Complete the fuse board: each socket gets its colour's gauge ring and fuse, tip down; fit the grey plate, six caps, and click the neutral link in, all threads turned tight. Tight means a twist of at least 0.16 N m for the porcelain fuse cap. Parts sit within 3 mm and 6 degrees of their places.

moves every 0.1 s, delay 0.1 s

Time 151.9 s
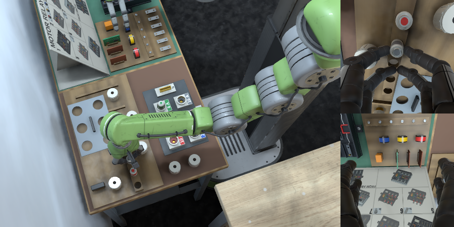C568 R453760451500600500533500406126t518426647i518574647m482574647r482426647e526723448 L463798335499600500412499452017t519516647i518483646m482492644r482507644e540744348

L501465500
L504456503
L514463516
L525477532
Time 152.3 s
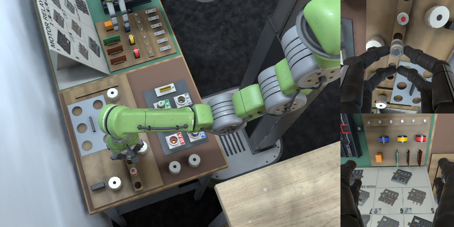C568 R453760451500600500533500406126t518426647i518574647m482574647r482426647e526723448 L466782338498600500412499452017t519516647i518483646m482492644r482507644e540741349

L535490544
L540496550
L542499552
L542501552
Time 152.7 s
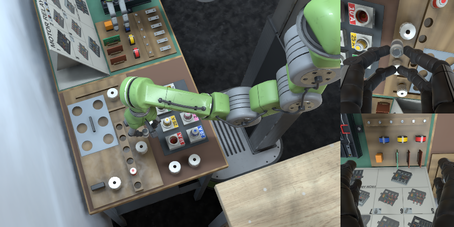C568 R453760451500600500533500406126t518426647i518574647m482574647r482426647e526723448 L481779358498600499412498452017t519516647i518483646m482492644r482507644e555744355

L542501552
L542502552
L542503551
L539508548
